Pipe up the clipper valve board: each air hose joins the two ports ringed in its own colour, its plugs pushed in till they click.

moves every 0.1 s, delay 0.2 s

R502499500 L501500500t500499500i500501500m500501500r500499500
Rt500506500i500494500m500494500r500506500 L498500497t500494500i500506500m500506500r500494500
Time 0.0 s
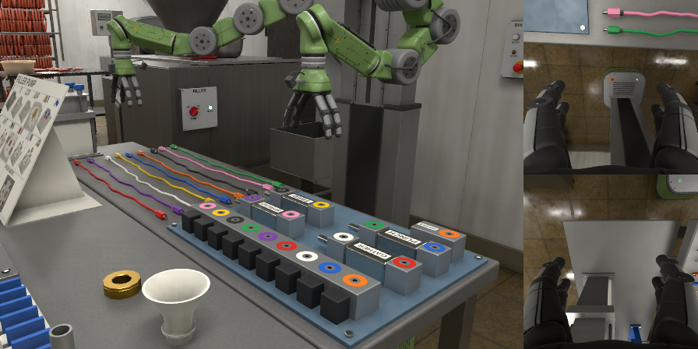C516 R376557665500600500566500424126t518426647i518574647m482574647r482426647e452503656 L533556536500600500435500576126t518574647i518426647m482426647r482574647e596520573

R502498500t500512500i500489500m500489500r500511500 L494499493t500488500i500512500m500512500r500488500
R502498498501499500500t500511500i500489500m500489500r500511500 L487499486500499500500t500489500i500512500m500512500r500488500
R504498495502498500500t500509499i500489499m500489499r500511499 L479499480499498500500t500491500i500511500m500511500r500489500
R507498488505495500500t500506500i500489500m500489500r500511500 L477499475497494501500t500494500i500511500m500511500r500489500
R511498478509491500500t500505500i500489500m500489500r500511500 L480499474495489501500t500495500i500511500m500511500r500489500
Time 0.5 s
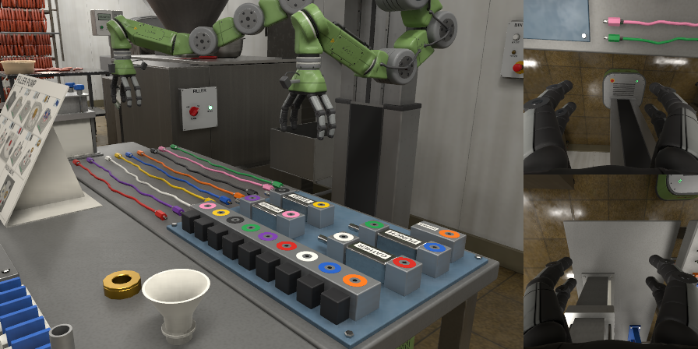C516 R377556664500600502567501426103t518440647i518559647m482559647r482441647e453504655 L526556529501600499433501574103t518560647i518441647m482441647r482559647e589519569

R516497468513486500500t500506500i500488500m500488500r500512500 L486498475493484501500t500495500i500511500m500511500r500489500
R521496460516482500500t500507500i500489500m500489500r500511500 L493497478491480501500t500493500i500511500m500511500r500489500
R523495456519480499500t500508500i500489500m500489500r500511500 L497497481490478501500t500492500i500511500m500511500r500489500
R524495454520479499500t500508500i500488500m500488500r500512500 L498497482490477501500t500491500i500512500m500512500r500488500
R523496454520479499500t500508500i500488500m500488500r500512500 L497497482490477500500t500491500i500512500m500512500r500488500
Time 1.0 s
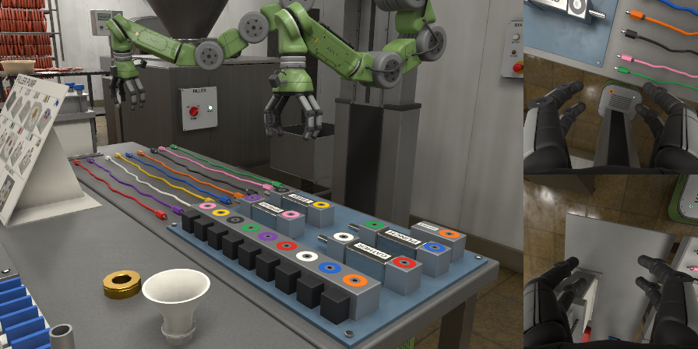C516 R384555649496597524583517447079t518449647i518544647m482544647r482456647e460518640 L520556518502599488415508551079t518551647i518456647m482456647r482544647e580522563

R523497454519480499500t500509500i500488500m500488500r500512500 L497497482490477500500t500491500i500512500m500512500r500488500
R523497454519480499500t500509500i500488500m500488500r500512500 L497497482490477500500t500492500i500512500m500512500r500488500
R523496454519480499500t500510500i500488500m500488500r500512500e514509480 L497497483490477500500t500490500i500513500m500513500r500487500e489495495
R523496453520480499500t500512500i500487500m500487500r500513500e525511469 L497497483490477500500t500488500i500513500m500513500r500487500e488494495
R524497453520480500500t500512500i500494500m500494500r500506500 L497497483490477501500t500488500i500506500m500506500r500494500e487495494
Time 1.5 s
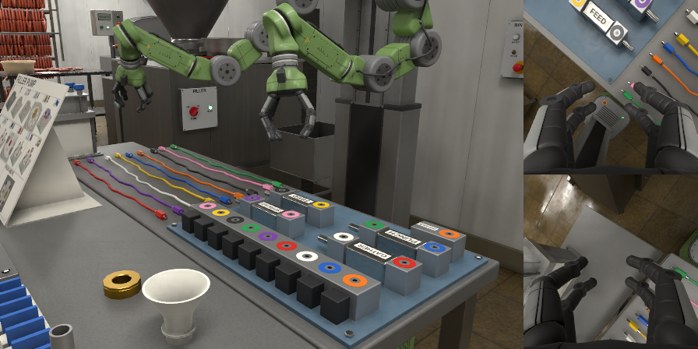C516 R396553623481582554596527493045t518464647i518525647m482525647r482475647e473527622 L518554507512595472401515506044t518536647i518475647m482475647r482525647e574523561

R524499453519479500500t500512500i500494500m500494500r500506500 L497498483490477501500t500487500i500506500m500506500r500494500e484497493
R523497453519480499500t500513500 L497497484490478500500t500490499i500502499m500502499r500498499e482496492
R524498454519480499500t500506498i500488496m500488496r500512496 L497498485490478500500t500488495i500520492m500520492r500480492e481497492
R524499454519480500500t500519492i500469485m500469485r500531485 L496497485490477500500t500497500i500501500m500501500r500499500e480497491
R524499454519479500500t500501500i500498500m500498500r500502500 L496498484490477500500t500495499i500507498m500507498r500493498e479494490
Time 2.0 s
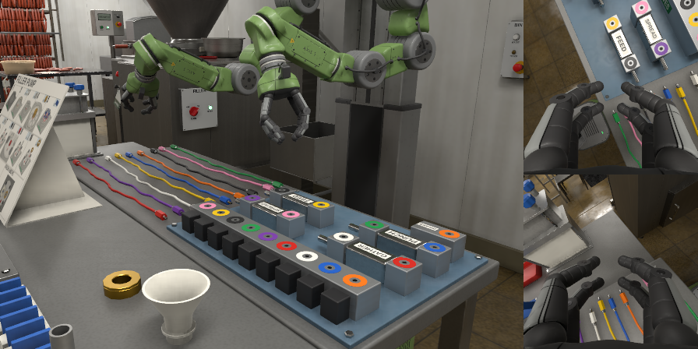C516 R406552601460562568591523533019t518481646i518516646m482516646r482484646e488532609 L517553499524590464406512467018t518519646i518485645m482485645r482515645e566520557

R524498454519480500500t500512496i500488495m500488495r500512495e514503490 L495497484490477501500t500482493i500522489m500522489r500478489e480489489
R523499457518481500500t500495503i500516506m500511504r500489504e521503485 L496497486490479501500t500500501i500494502m500494502r500506502e481488489
R521499461516482500500t500496502 L497498488491481500500i500489504e481490489
R517499470512486500500 L497498491493485500500e484491491
R512499480508491500500i500506502 L498498494495489501500e489493493
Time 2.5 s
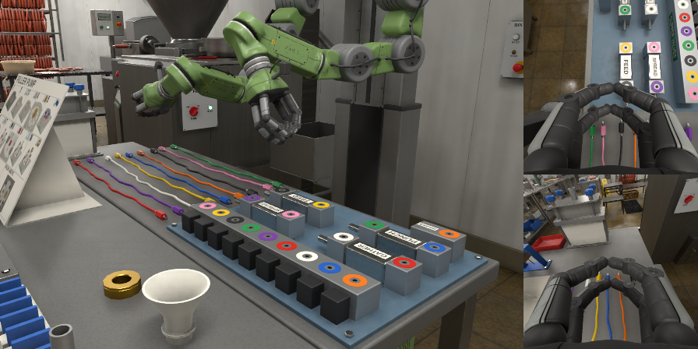C516 R418551576434538565571505570013t518485646i518513645m482514646r482486646e500535601 L515552490541583462429503430012t518515646i518487646m482486646r482514646e556515551

R507499490505495500500 L499499498497494501500r500502500
L500499500499498500500
hold
hold
L501499501
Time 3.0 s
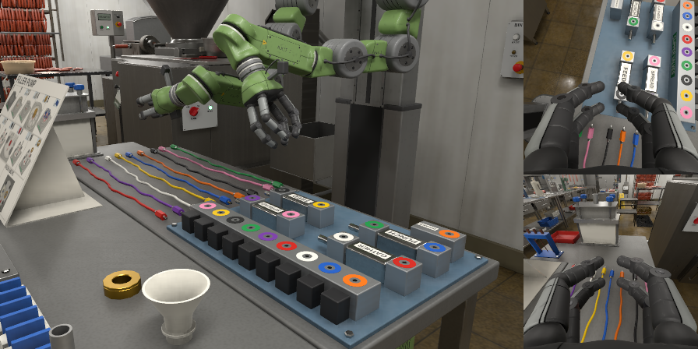C516 R421550572430534563567500575018t518483646i518517647m482517646r482483646e503535600 L514552489544582462435500424018t518517647i518483647m482483647r482517646e554513549

hold
hold
R501499502 L502498502
hold
hold
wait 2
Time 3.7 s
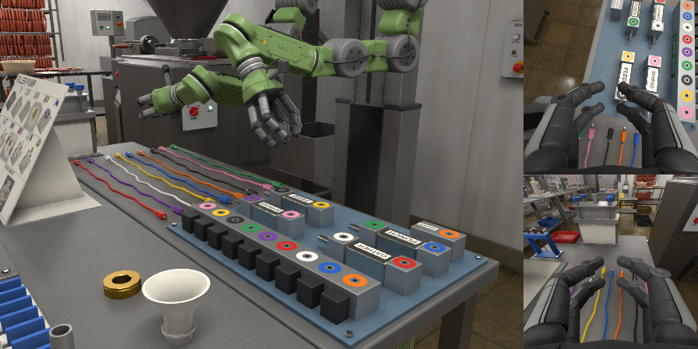C516 R421550573430534563567500575018t518483646i518517647m482517646r482483646e503535600 L514551489543582462434500425018t518517647i518483647m482483647r482517646e554513550

B505500498
B514500495
B524500491
R497502498500500499500 B532499488
R497502498 L497502498 B539499485
B545499482
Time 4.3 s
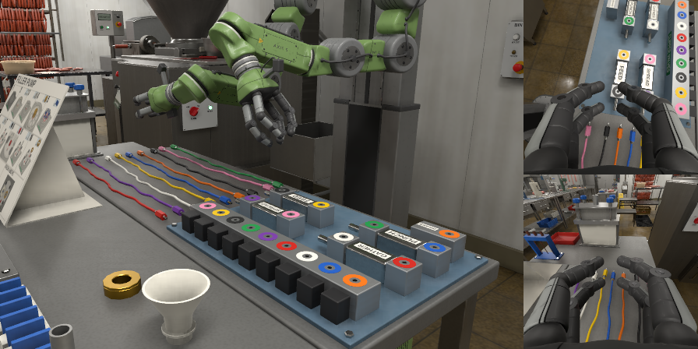C516 R414550571431534564568500573018t518483646i518517647m482517646r482483646e496534596 L506551485542582461433500426018t518517647i518483647m482483647r482517646e545513544

B549499481
B551498480
B551498480
B549498481
B546499482
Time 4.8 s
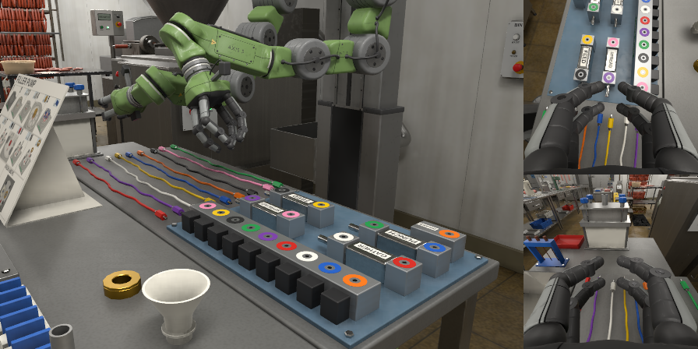C516 R390550566436534569573500568018t518483646i518517647m482517646r482483646e475535586 L476552474540582459428500431018t518517647i518483647m482483647r482517646e521513531

B541499484
B535499487
B527499490
B518500493
hold
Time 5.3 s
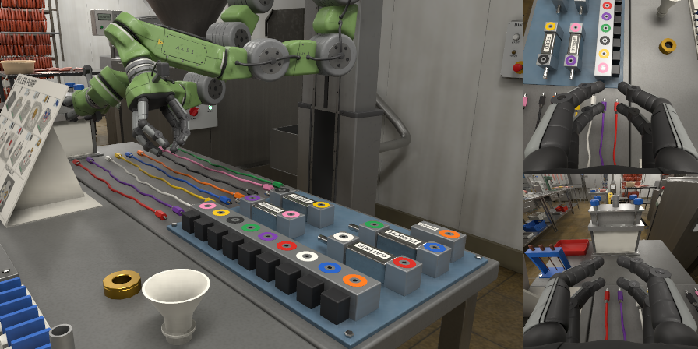C516 R372551564440534572577500564018t518483646i518517647m482517646r482483646e457535580 L453552468538582457424500435018t518517647i518483647m482483647r482517646e500513522

hold
hold
hold
hold
hold
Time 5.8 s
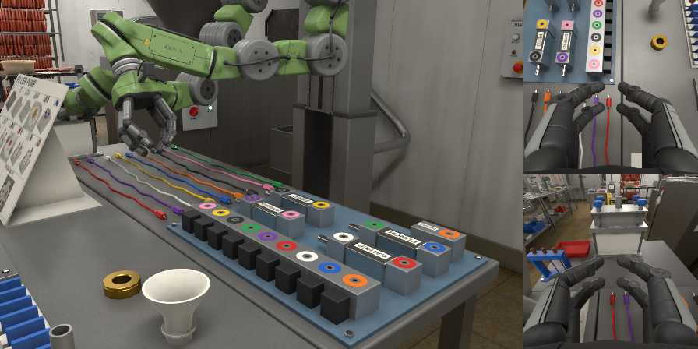C516 R371550564440534572577500564018t518483646i518517647m482517646r482483646e456535579 L451551467537582456424500435018t518517647i518483647m482483647r482517646e499513521

hold
hold
hold
hold
R501503501e498502499 L501503501e498504499
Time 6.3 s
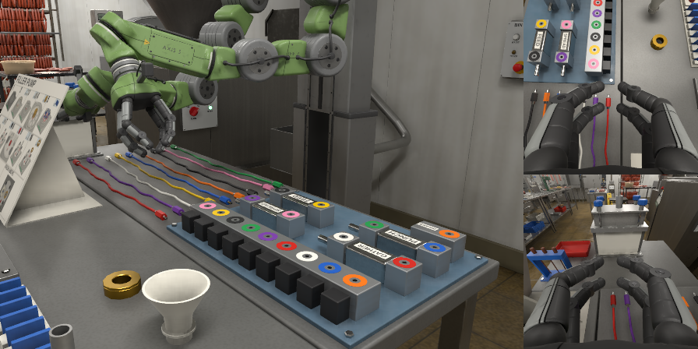C516 R369551564440534572577500564018t518483646i518517647m482517646r482483646e455535579 L450552467537582456424500435018t518517647i518483647m482483647r482517646e498513521

R500511501e498510499 L500511500e498512499
R500519501e499518499 L500519500e498519499
R500522500e499521499 L501522501e499522499
R501519500e499520499 L501519501e499520499
R502512501e499513499 L501512501e498514499
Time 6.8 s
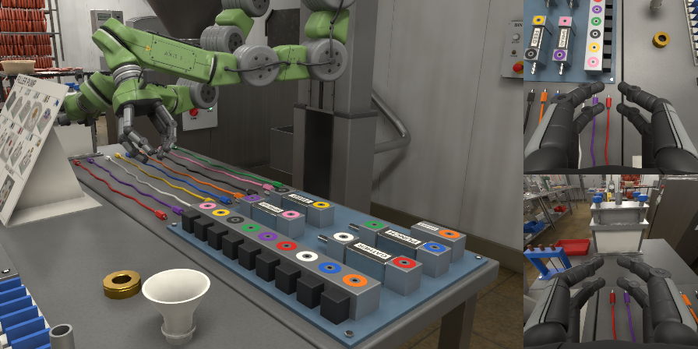C516 R370557564440534572577500564018t518483646i518517647m482517646r482483646e455541579 L450559467537582456424500435018t518517647i518483647m482483647r482517646e498520521

Re499505499
R501499501
hold
hold
hold
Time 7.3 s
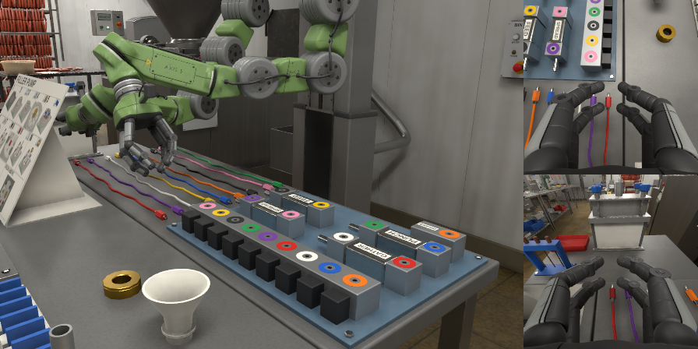C516 R370560564440534572577500564018t518483646i518517647m482517646r482483646e455545579 L450562467537582456424500435018t518517647i518483647m482483647r482517646e498523521

R501507502 L501500502
R501516503 L501502503
R500530504 L501504505
R499539505 L501505506
R500540505 L501504505
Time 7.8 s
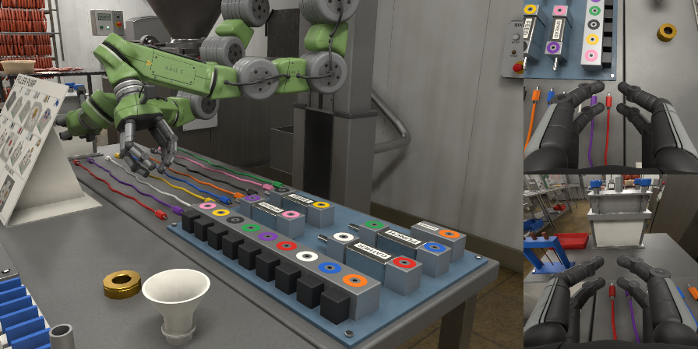C516 R370570565440534573577500563018t518483646i518517647m482517646r482483646e456545579 L450563468537582456424500435018t518517647i518483647m482483647r482517646e498524522

R500534504 L501503504
R501523503 L501502503500501500500
R501514502499500500500
R501507501
R501504501
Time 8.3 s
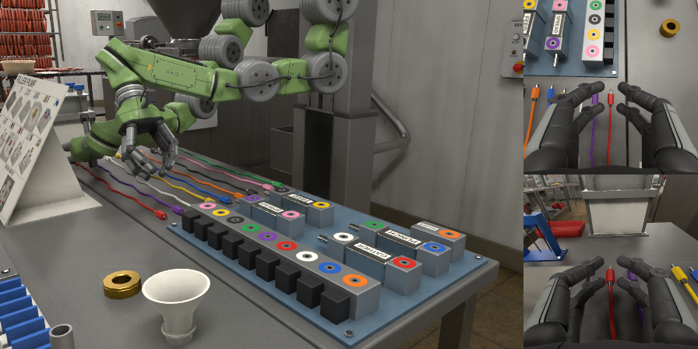C516 R369583566441534573577500563018t518483646i518517647m482517646r482483646e455545579 L450565469537582456423500436018t518517647i518483647m482483647r482517646e499525522

hold
hold
hold
Rt500504500i500495500m500495500r500504500
R501500501
Rt500504500i500495500r500505500
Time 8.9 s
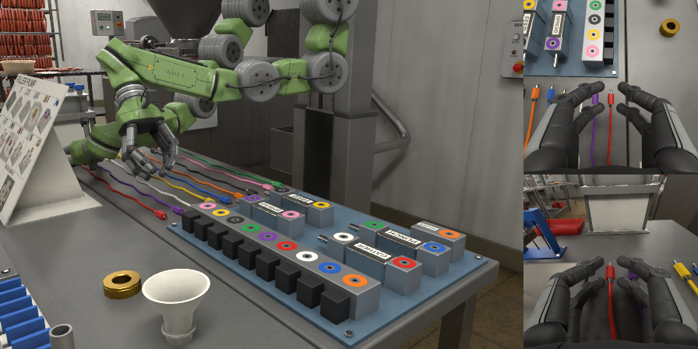C516 R369584566441535573577500563016t518484646i518516647m482516647r482484646e454544579 L450565469537582456423500436018t518517647i518483647m482483647r482517646e499525522

Rt500504500i500495500m500495500r500505500
Rt500504500i500495500m500495500r500505500
Rt500504500i500495500m500495500r500505500
Rt500504501i500495500m500497500r500501500
Rt500504500i500495500m500499499
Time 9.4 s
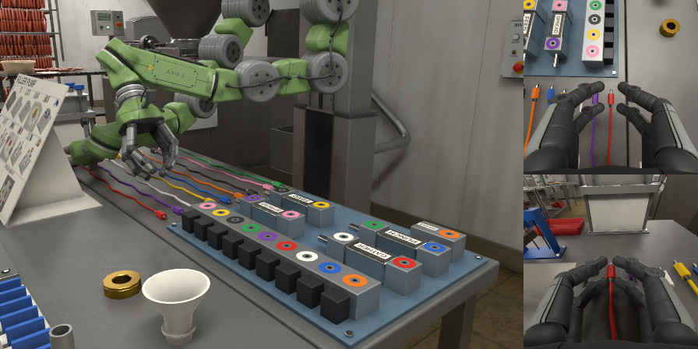C516 R369584566441535573577500563003t518490646i518509647m482512647r482489647e454544579 L450565469537582456423500436018t518517647i518483647m482483647r482517646e499525522

Rt500505500i500494500
Rt500506499i500494499
Ri500494499
Rt500506497i500490495m500493497r500507497
Rt500519489i500470482m500473486r500527486
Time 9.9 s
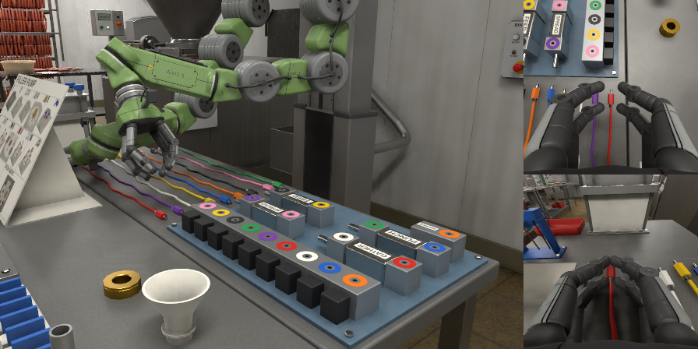C516 R369584566441535573577500563000t518495647i518505648m482510646r482490646e454544579 L450565469537582456423500436018t518517647i518483647m482483647r482517646e499525522

Rt500533476i500453461m500455467r500545466
Rt500541465i500446442m500447449r500553449
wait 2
R500497501497500498500 L501501501
R500494501493500495500t500538468 L501503501499500499500
R499489502488500490500 L500506502498500499500
R499485502483500486500 L500508502497500498500
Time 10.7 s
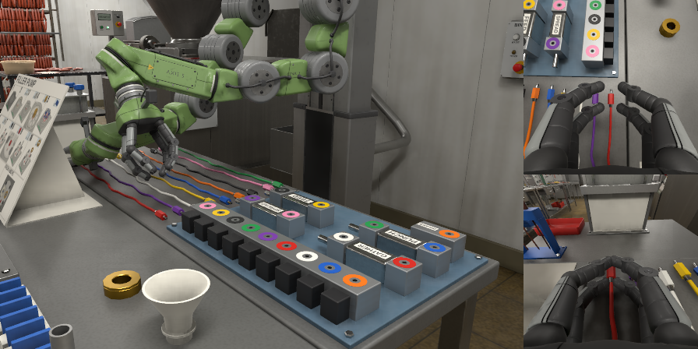C516 R369583566442540571577500563000t518497645i518505647m482510646r482491646e455546580 L450565469537581456423500436018t518517647i518483647m482483647r482517646e499526522

R498483503480500484500 L500510503497499498500
R498484503480500484500 L500510503496500497500
R498486502482500485500 L500511503495500496500
R498488501484500488500 L499512503492500494500
R499492501490500492500 L498514504488500490500
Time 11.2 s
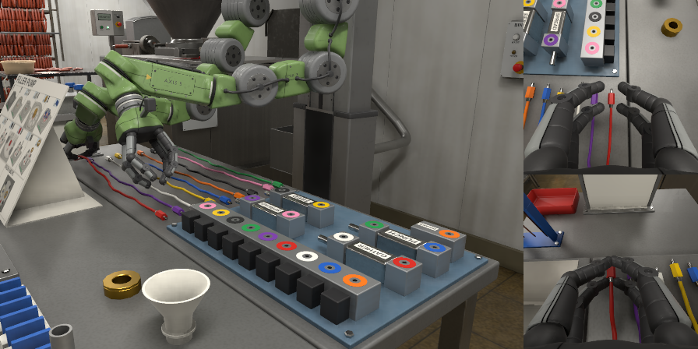C516 R368578566455571554577500564000t518497645i518505647m482510646r482491646e451546585 L450570470541577451423500436018t518517647i518483647m482483647r482517646e497528524

R500496502495501496500 L498516505484500487500
R501498501498501498500 L497517505481500484500
L497517505480500484500
L498515504483501487500
L499514503488501491500
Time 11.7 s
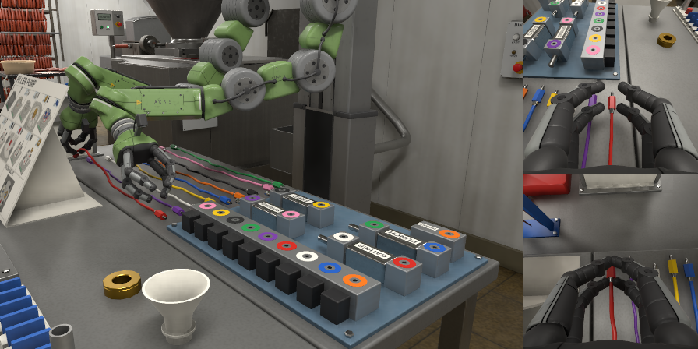C516 R368575566464582544577500563000t518497645i518505647m482510646r482491646e448545586 L448578472558547433424500435018t518517647i518483647m482483647r482517646e486530527

L501511502494500495500
L502509501
L502506501
L502503501
L502501500
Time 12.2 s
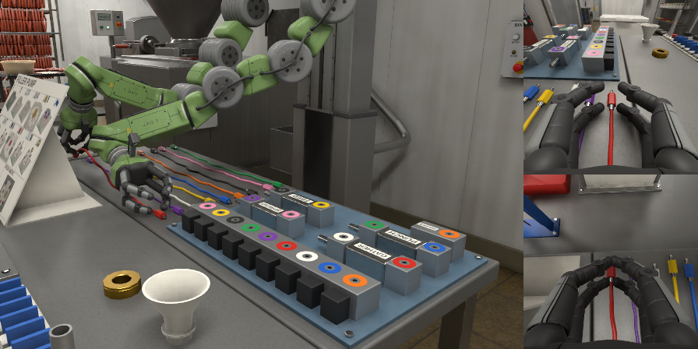C516 R368576566464582544578500563000t518497645i518505647m482510646r482491646e448545586 L448583472561533428424500435018t518517647i518483647m482483647r482517646e479530528

L502501500
hold
Lm500501500
Lt500497500i500503500m500503500r500498500
Lt500495500i500505500m500506500r500496500
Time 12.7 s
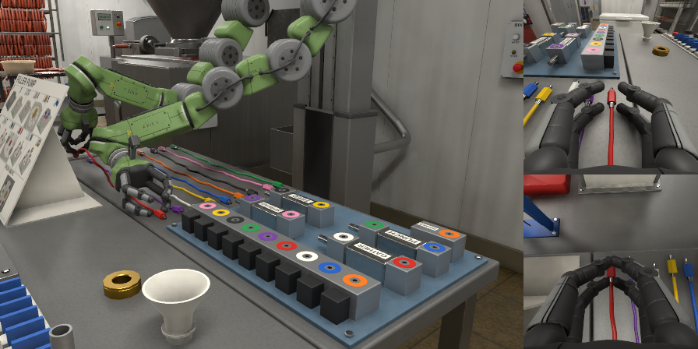C516 R368576566464582544578500563000t518497645i518505647m482510646r482491646e448545586 L447584472561534428424500435017t518517647i518484647m482483647r482517646e479530528

Lt500495500i500505500
Lt500495500i500505500m500507499r500496500
Lt500495500i500505500m500507499r500496500
Lt500495500i500505500m500507499r500496500
Lt500495500i500505500m500507499r500495500
Lt500495500i500506500m500507499r500495500
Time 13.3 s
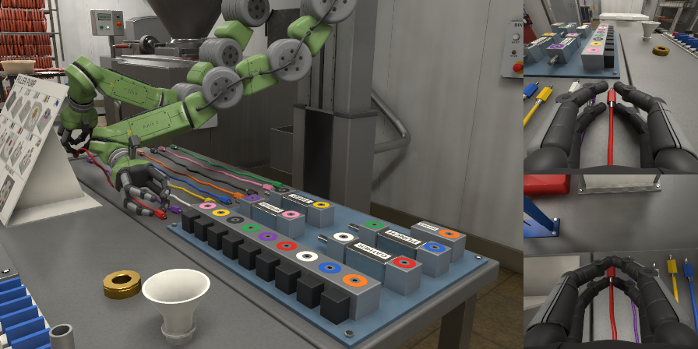C516 R368576566464582544578500563000t518497645i518505647m482510646r482491646e448545586 L447584473561534428424500435001t518508647i518491647m482488647r482511647e479530528

Lt500495500i500506500m500502499r500500499
Lt500494500i500507499r500501500
Lt500494497i500510496m500510496r500491497
Lt500480488i500529482m500530484r500471485
Lt500467475i500546461m500547465r500454466
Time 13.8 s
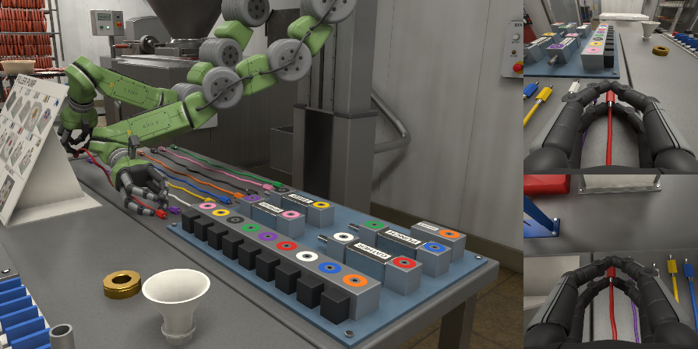C516 R368576566464582544578500563000t518497645i518505647m482510646r482491646e448545586 L447584472561534428424500435000t518505648i518493649m482489647r482511647e479530528

Lt500459464i500554442m500555446r500447447
Lt500460465i500553443
Lt500461466
Lt500462467
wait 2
R502498499 L502498500502500502500
R502497499499500499500 L501494501505500505500
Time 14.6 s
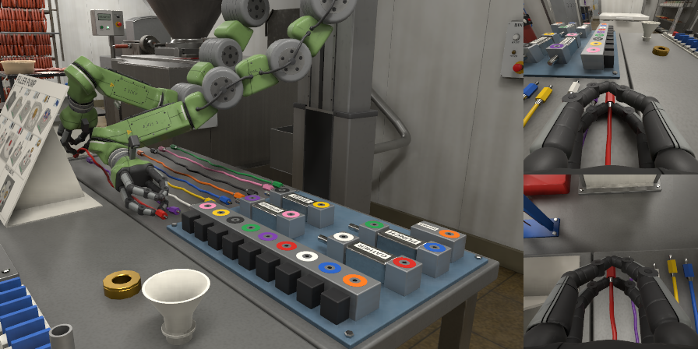C516 R368576566464582544578500563000t518497645i518505647m482510646r482491646e448545586 L447584472561534429424500435000t518502645i518494647m482490647r482509646e479530528

R503494497497499498500 L501488502510500509500
R504491496496499497500 L500482503515500513500
R506489496496500497500 L500478503518500516500
R507489496496500497500 L499476503520500517500
R506489495495500496500 L498477503521500517500
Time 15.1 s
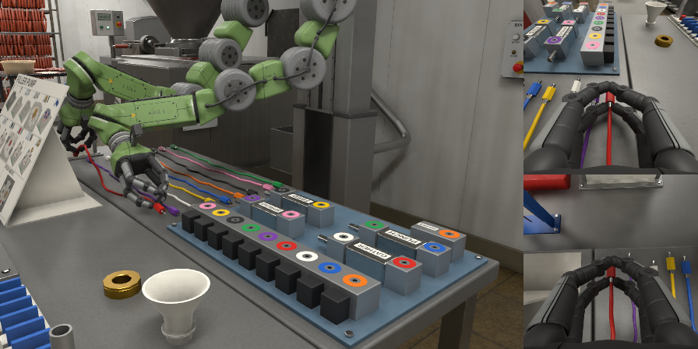C516 R369573565467585540577500564000t518497645i518505647m482510646r482491646e447544586 L446578474552558438423500436000t518502645i518494647m482490647r482509646e489531527

R506489494494500495500 L497478504522501517500
R510491493493499494500 L498481507522501517500
R515493491491499494500e498498499 L498484509521502517500e517491492
R519495491489499493500 L499490511517503514500
R520496492488499493500 L500495512513504511500
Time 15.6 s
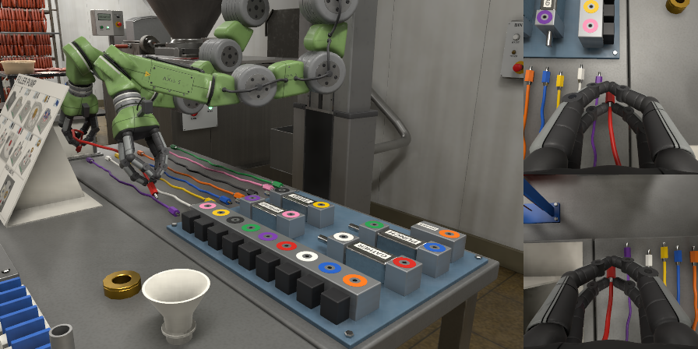C516 R375568560475593528576501564000t518497645i518505647m482510646r482491646e445542586 L444568478524592469422500438000t518502645i518494647m482490647r482509646e499527523

R521497494489499493500 L500498512511504510500
R524497491487499492500 L499498514513505511500
R532498486483498489500 L499500519517507513500
R538499483479498487500 L498501523519508516500e519510498
R541499482477498487500 L498501524520508517500e520513498
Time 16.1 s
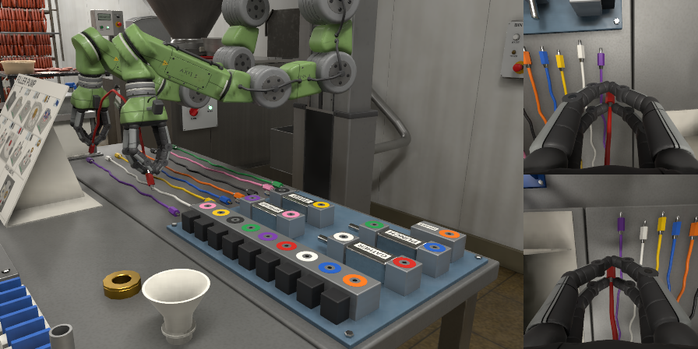C516 R387568555488599506575504566000t518497645i518505647m482510646r482491646e451538592 L442568485505599489417498445000t518502645i518494647m482490647r482509646e507530522

R540500482478498487500 L498500524519508517500e517514498
R536501484480498488500e514509515 L498501522518508516500
R529500486483498490500e511508512 L497500518515506513500e508508498
R520500490488498493500e507507508 L498500513510504509500
R512501495493499495500 L499500508506503505500
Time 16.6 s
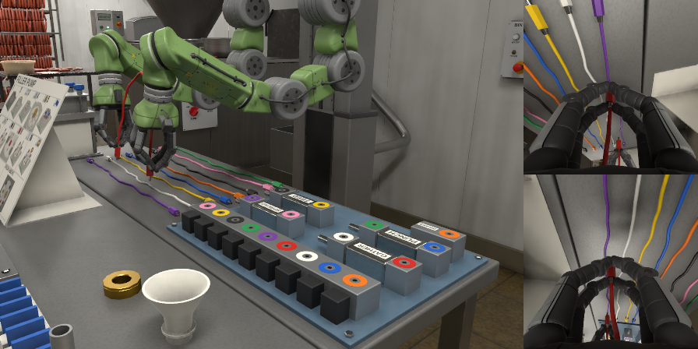C516 R406568545510595471575512565000t518497645i518505647m482510646r482491646e458542601 L440568497477595521412489455000t518502645i518494647m482490647r482509646e516536522

R505499498
L501500501
hold
hold
hold
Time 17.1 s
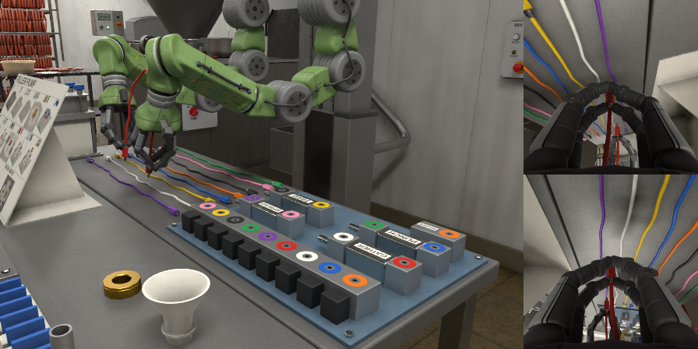C516 R409569543514593465575513565000t518497645i518505647m482510646r482491646e459544602 L440569500474593527411488456000t518502645i518494647m482490647r482509646e517537522

Lt500488491i500532477
Lt500518501i500491498
Lt500517501i500489499
Li500486501
Li500489502
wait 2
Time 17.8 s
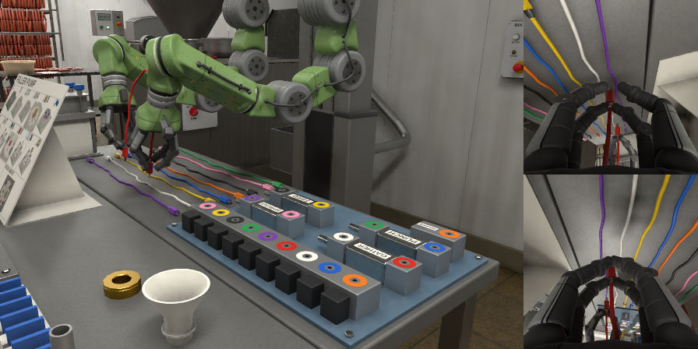C516 R409569543514593465575513565000t518497645i518505647m482510646r482491646e459544602 L439569500474593527411488456020t518519646i518483646m482490647r482509646e517537522

hold
hold
Rt500508493i500471479
Rt500483502i500511499
Ri500511499
Ri500514501
